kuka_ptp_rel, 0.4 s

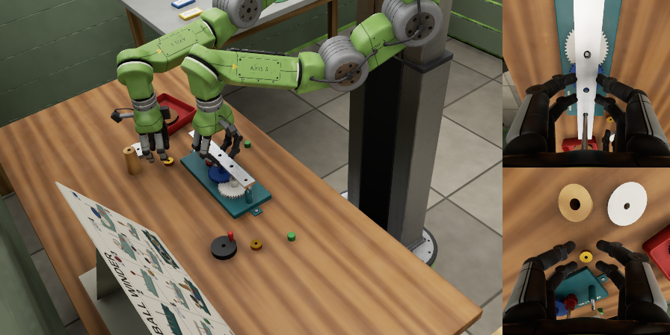R joints -5 8 57 24 145 109 -89, 579 -153 898, 0 0 -100, -51 -86 0, 30, tips 18 -23 147, 18 23 146, -18 23 146, -18 -23 146. L joints -26 -2 49 60 51 -136 -103, 482 6 935, 0 0 -100, 100 1 0, 23, tips 18 20 146, 18 -20 146, -18 -20 146, -18 20 146. Torso joints 807. Base. Camera 903 921 1780, -36 -65 -67, -83 56 -10

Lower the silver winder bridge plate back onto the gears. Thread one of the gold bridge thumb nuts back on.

R: PTP_REL {A1 0.00, A2 0.07, A3 -0.06, A4 -0.04, A5 0.01, A6 -0.02, A7 0.01}
R: GRIP(30.4)
L: PTP_REL {A1 0.06, A2 0.92, A3 -4.18, A4 0.19, A5 -3.56, A6 5.33, A7 -3.62}
L: GRIP(8.5)
